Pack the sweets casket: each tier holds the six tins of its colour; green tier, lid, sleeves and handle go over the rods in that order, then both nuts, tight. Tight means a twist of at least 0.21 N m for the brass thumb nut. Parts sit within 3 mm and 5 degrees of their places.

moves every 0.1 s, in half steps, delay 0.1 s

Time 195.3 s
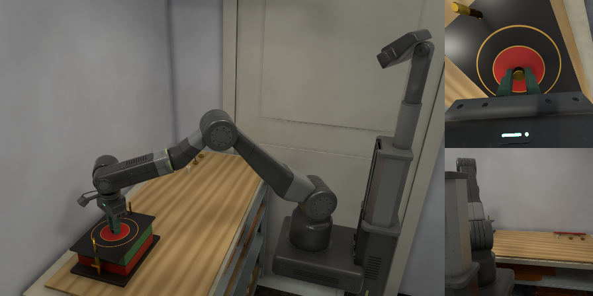C525 R412690494499600500429500571037e499597495

hold
hold
R502486502
R503460504500502500500
R509434517500506500503
R519422548500514500500
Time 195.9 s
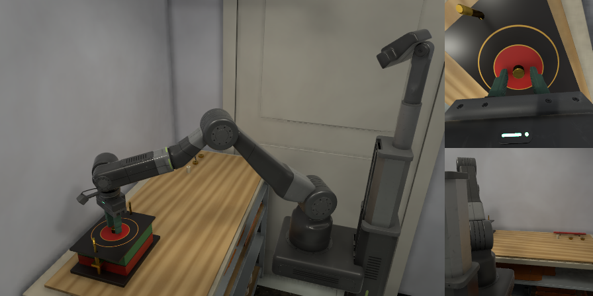C525 R412684495499600500430500572040e501595496

R528426579500522500500
R536442606500528500500
R537460618500532500496
R539472618500534500500
R539482616500534498500
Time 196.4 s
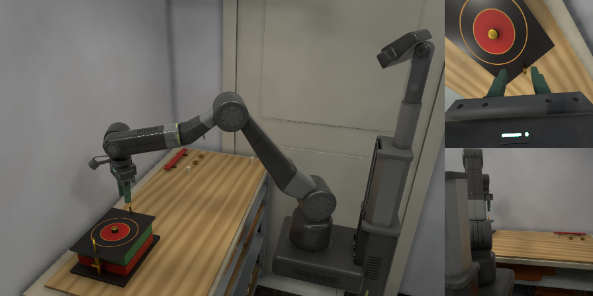C525 R420669520499600500450500586043e510585509

R539486616500532498505
R537492616502532500515
R537494614502532500500
R539498614500532500500
R539500614500532500500
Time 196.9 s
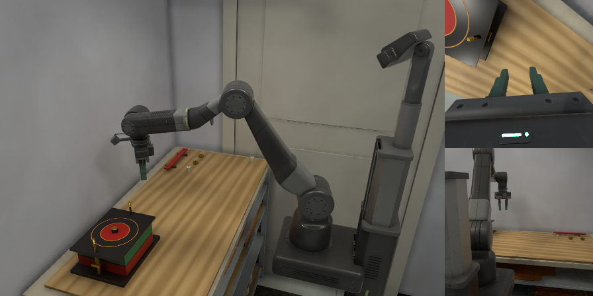C525 R430666552500600500479500598038e514582523

R539502614502532500497
R537506614502534500500
R537510614500532500500
R539516614500532500500
R537522612502532500500
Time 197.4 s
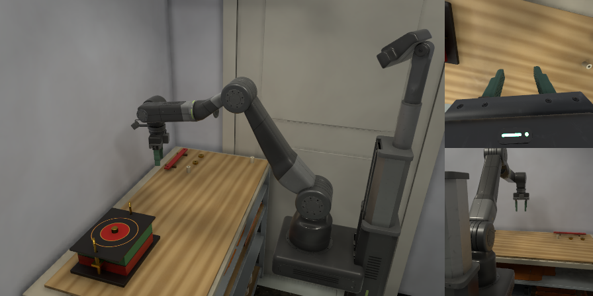C525 R440669584500600499510501599053e516584538

R536530608502532500500
R536538606500530500500
R535544604500530500500
R533552600502528500500
R532560596502528500500
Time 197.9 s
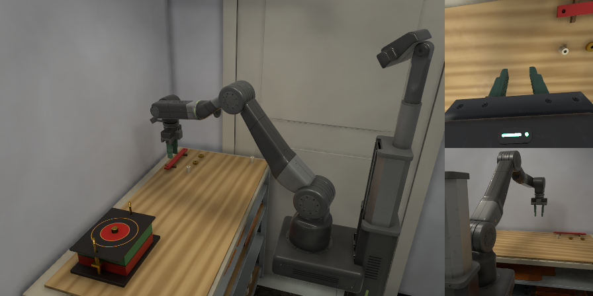C525 R449679614500600499539501592038e514594555

R532564594500528500500
R532566592500526500500
R528562583502524500500
R522550568502520502500
R517534548502514502500
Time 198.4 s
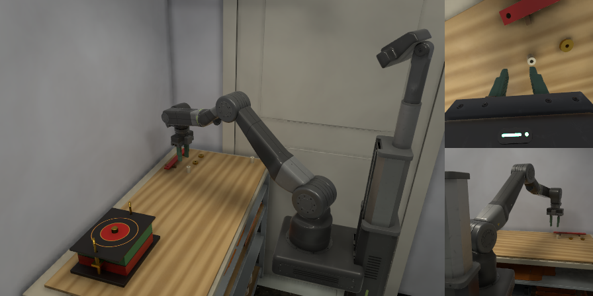C525 R457697639500600500560500580038e512609571

R509516523
R502502502500502500500
hold
hold
hold
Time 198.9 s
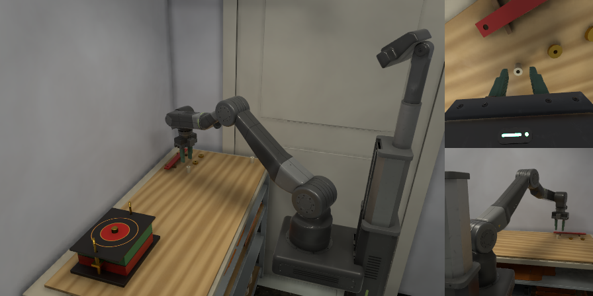C525 R459700644500600500564500577038e512611574

hold
R499498496
R499498494
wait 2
R510520488
R517544481
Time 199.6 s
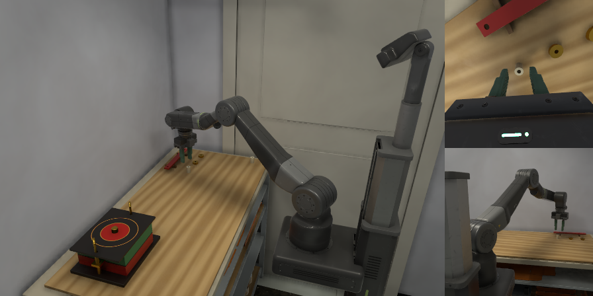C525 R459702642500600500564500577038e512611573

R514552486
R507546493
R503528495
hold
hold
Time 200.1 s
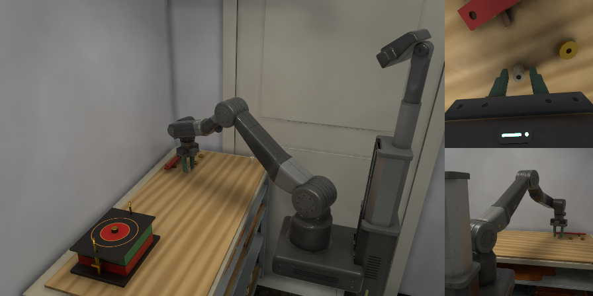C525 R461712641500600500564500577038e511612574

R502498498500500500462
hold
hold
hold
hold
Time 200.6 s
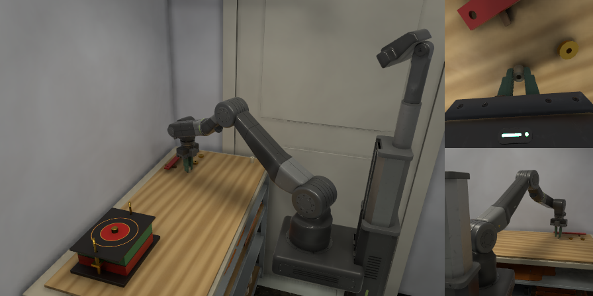C525 R461712641500600499564501577018e511613574

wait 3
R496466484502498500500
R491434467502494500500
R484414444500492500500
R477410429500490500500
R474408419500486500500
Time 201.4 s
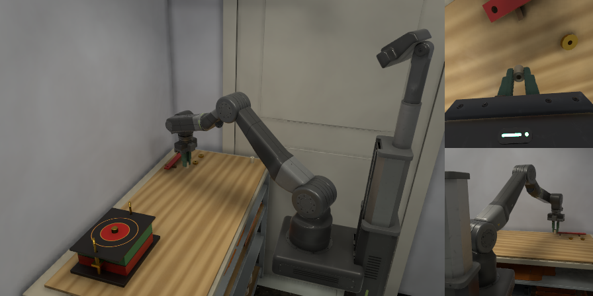C525 R458698632500600500560500580018e513601564

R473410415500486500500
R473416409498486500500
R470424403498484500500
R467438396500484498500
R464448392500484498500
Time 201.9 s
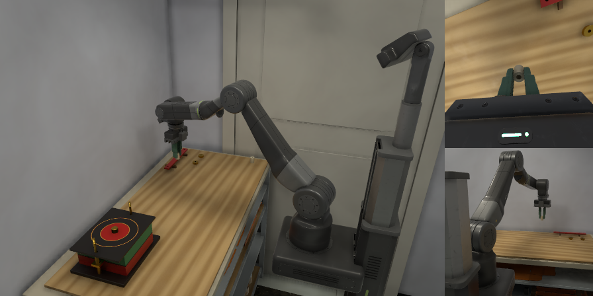C525 R450676607500600500548500588018e517587547

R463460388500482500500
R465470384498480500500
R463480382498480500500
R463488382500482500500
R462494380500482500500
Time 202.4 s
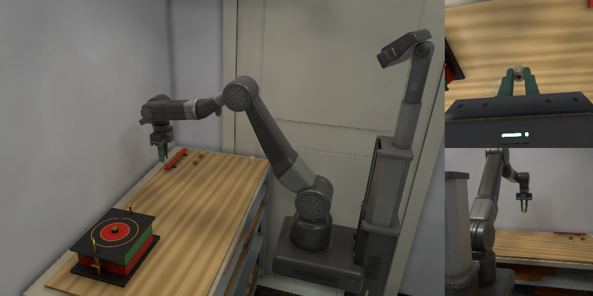C525 R439667576500600500532500595018e517582531

R462498380498480500500
R463498382498480500500
R461498382500482502500
R461498382500482502500
R463500382498480500500
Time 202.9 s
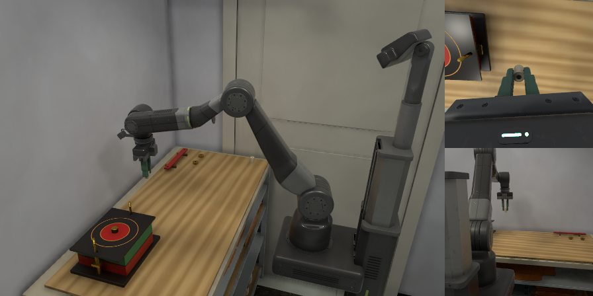C525 R428667543500600501515499599018e513582516

R466500392498482500500
R470504405500486500500
R481512436500490500500
R491522469498494500500
R499516492
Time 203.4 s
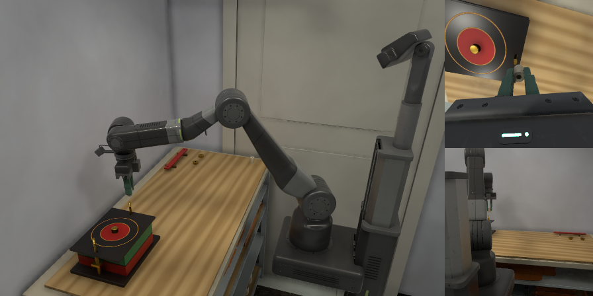C525 R420669519500600501501499600018e508586507

hold
hold
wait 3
R503498504
hold
hold
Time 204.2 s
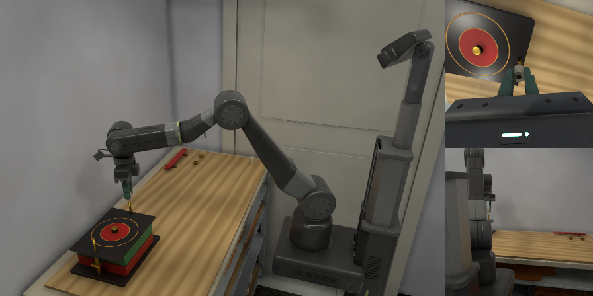C525 R420671519500600500501500600018e508586507

hold
R504500501
R504506501
R502508502
R502508500
R502508500
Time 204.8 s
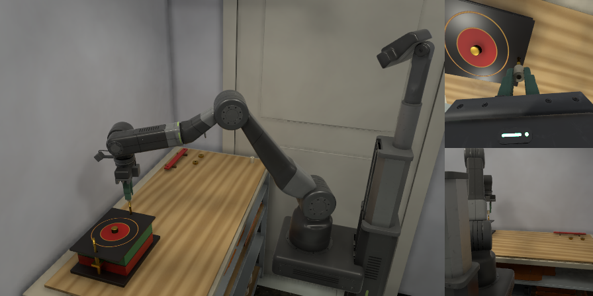C525 R420672519500600500501500600018e508586507

R502508500
R502508502
R504510501
R504510501
R502506500
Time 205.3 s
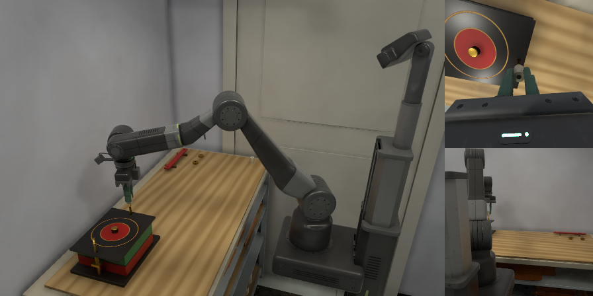C525 R420675519500600500501500600018e507587507

hold
hold
R502514502
R502532502
R502540502
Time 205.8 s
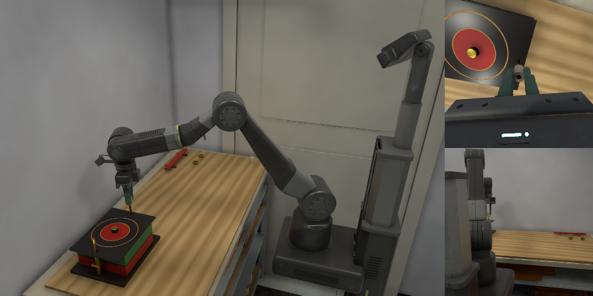C525 R420678519500600500501500600018e506588507

R502542502
R502534500
R502522500
R502510502
hold
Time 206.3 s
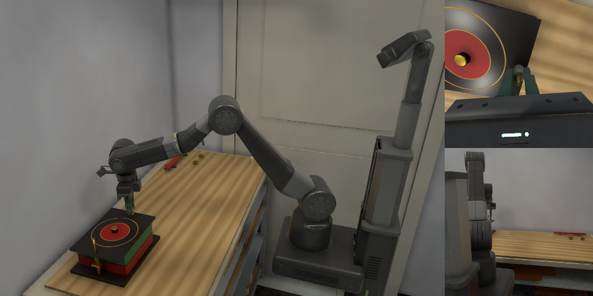C525 R420687519500600500501500600018e504590507

hold
hold
R502500500500500500522
hold
hold
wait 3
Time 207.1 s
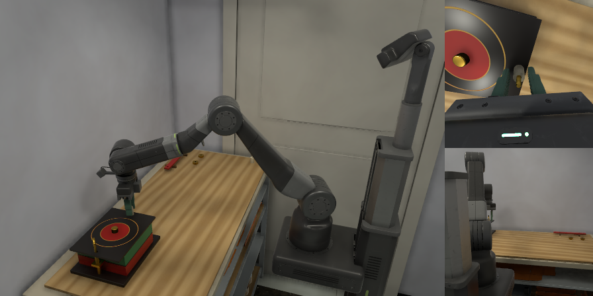C525 R420688519500600500501500600040e504591507

R504478501
R502444502
R502422502
R505422503500500500503
R519440521500504500500
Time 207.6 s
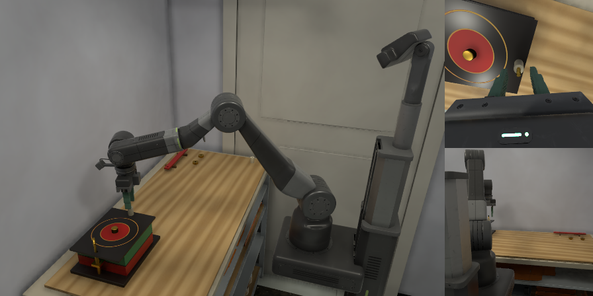C525 R420675519500600500501500600040e508586507

R542464551500510500500
R562482576500516500500
R574492590500520500495
R579498598500522500500
R579500600500522500500
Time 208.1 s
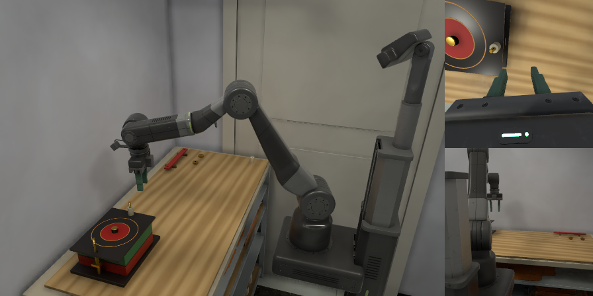C525 R434669537500600500514500599043e520577516

R579498598500522500500
R581498597502522500500
R581498597502522500500
R579498598500520500500
R579498598500520498500
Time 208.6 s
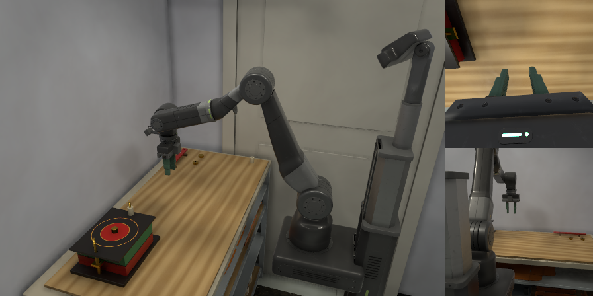C525 R456669564499600500534501594038e532571526

R581500597502522498500
R579500598502522500500
R579500596500522500500
R579502596500522500500
R579506598502522500500
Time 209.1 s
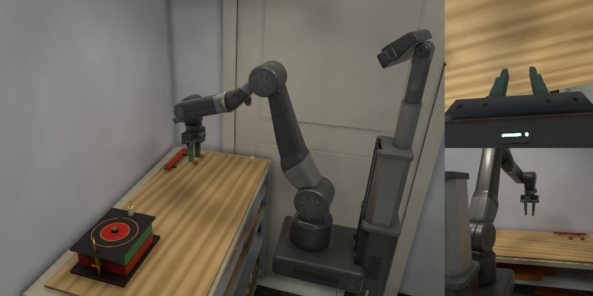C525 R477669591499600499553501585038e540569537

R581510597502520498500
R579512596502520498500
R579514596502522500500
R578518594502522500500
R576524594500522500500
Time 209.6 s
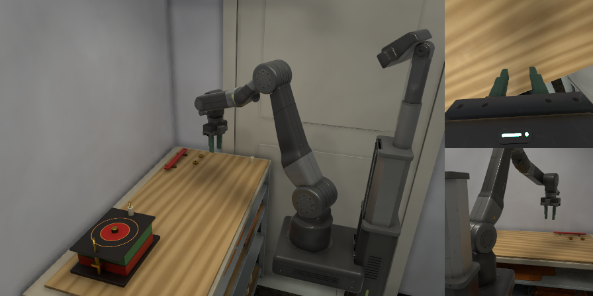C525 R499673618500600500569501572038e544572550

R574528594500520500500
R576536590502520500500
R575542588502520500500
R573546586502520500500
R571552587502520498500
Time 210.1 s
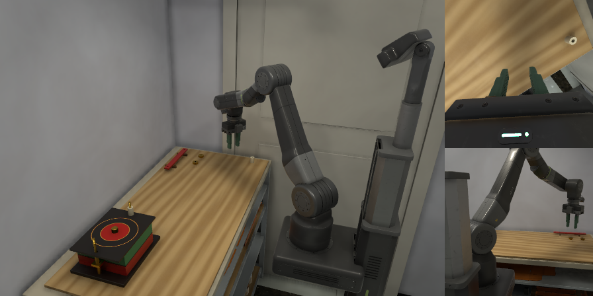C525 R519683644499600499582501557038e547581569

R569554585502520498500
R567556583502518500500
R562552576502516500500
R551542561502514500500
R534528539502510500500
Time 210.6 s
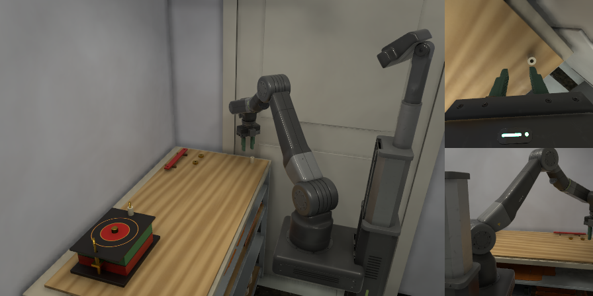C525 R537698667500600499591500542038e552596588

R514510514
R504500499
hold
hold
hold
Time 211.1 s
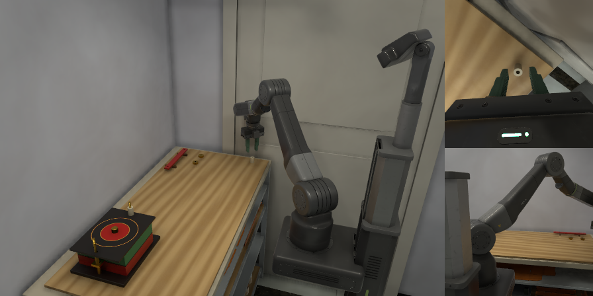C525 R540700671500600500592500540038e552597589

hold
R499498496
hold
R499498496
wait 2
R506520485
R508542475
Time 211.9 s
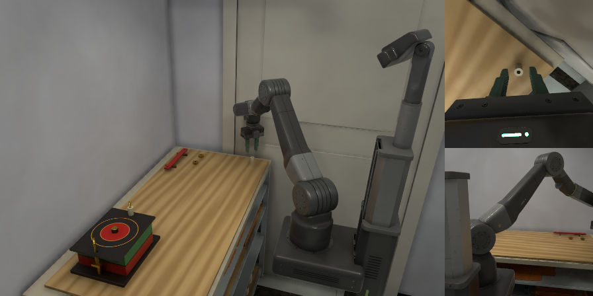C525 R540701670500600500592500540038e552597589

R505552479
R503548490
R501528494
R501506496
R502498498
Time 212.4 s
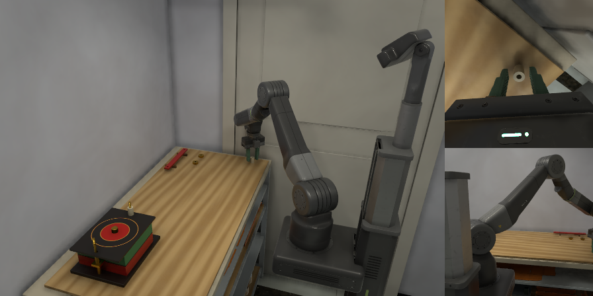C525 R541712666500600500592500540038e551600591

R502498498500500502462
hold
R502498498500500500500
hold
hold
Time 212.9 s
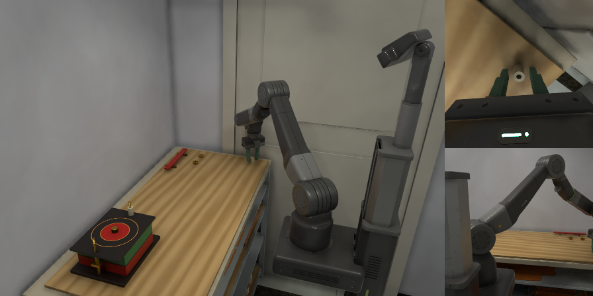C525 R541712666500600500592500540023e551600591

hold
hold
hold
R492472485500498500500
R479446469500494500500
R461432443500488500500
